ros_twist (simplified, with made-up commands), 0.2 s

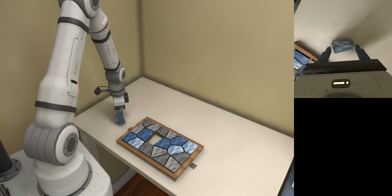R 417 236 29, 0 0 -100, 47 88 0, 80. Camera -22 -525 729, 51 64 -57, 77 -64 -3

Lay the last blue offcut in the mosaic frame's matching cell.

twist: {linear: {x: 0.000, y: 0.000, z: -0.007}, angular: {x: 0.00, y: 0.00, z: 0.00}}
gripper: {position: 0.080}
